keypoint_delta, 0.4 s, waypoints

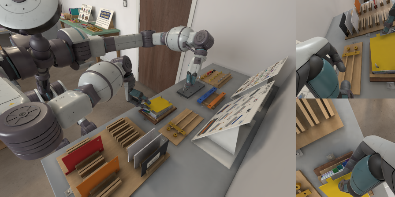R 20 516 607, 86 47 -20, -43 88 20, 6, tips 21 40 154, 23 77 155, 9 55 90. L 255 423 676, 0 100 0, 30 0 95, 12, tips 24 -35 133, 26 -81 135, 8 -54 93. Base. Camera 584, 4 62 79, 100 -6 0

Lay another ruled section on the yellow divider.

R481416453467561522465544532t500501500i500500500m500499503 L500500500499499495501499504t500500500i500500500m500499499 B500500500
